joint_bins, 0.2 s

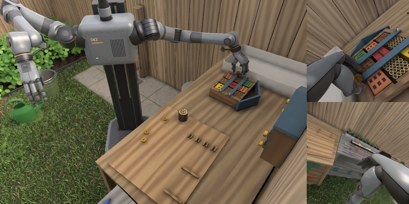R joints 51 126 -34 143 108 -46 28, 451 -260 354, 0 1 -100, 94 34 1, 96, tips 17 -13 122, 29 106 123, 6 107 125, -18 107 121. L joints -49 35 64 92 72 -63 -19, 57 772 97, 0 -3 -100, -75 -66 1, 34, tips 17 -21 124, 26 -71 125, 6 -72 125, -13 -40 65. Torso joints 661. Base. Camera 1196 232 946, -73 -1 -68, 3 100 -5

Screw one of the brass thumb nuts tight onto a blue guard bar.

129 128 129 127 130 127 127 255 128 128 128 128 128 128 128 128 128 128 128 128 137 114 117 152 48 125 238 90 128 128 128 128 128 128 128 128 128 128 128 128 126 128 128 128
